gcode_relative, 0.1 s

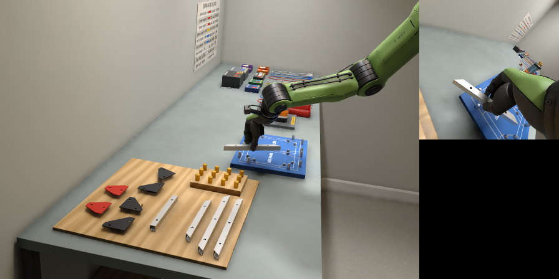R 364 -540 83, -1 -4 -100, -19 -98 4, 10, tips 15 35 124, 23 60 125, 6 59 126, -10 43 56. Base. Camera 1038 572 592, -40 -84 -36, -91 40 7

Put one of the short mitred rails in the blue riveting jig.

G91 G1 X-8.1 Y3.8 Z-0.8 A-0.3 B0.2 C-3.8 S0.0
